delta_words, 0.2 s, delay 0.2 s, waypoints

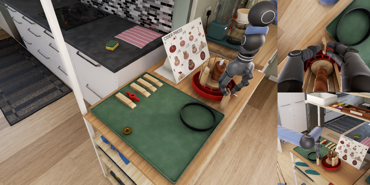R 443 597 633, 1 100 -1, -100 1 -1, 18, tips 0 -21 176, 15 20 178, -15 19 178. Base. Camera 736, -1 69 72, 100 1 0

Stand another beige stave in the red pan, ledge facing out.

R down 4 tipaway 1 close 9t500505500i500494499m500496500 B500500500
